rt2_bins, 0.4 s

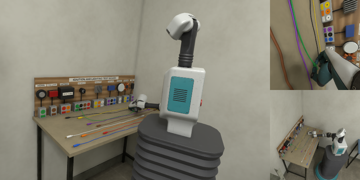R 423 -630 0, -5 -59 -81, 100 -9 0, 2, tips 17 35 106, 18 59 107, 6 44 70, -10 40 62, -21 39 56. Base. Camera -50 827 555, 31 -92 -22, -93 -34 12

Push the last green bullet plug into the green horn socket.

0 147 170 152 130 134 153 255 127 125 129 128 131 130 128 128 125 128 128 126 128 128 127 128 128 128
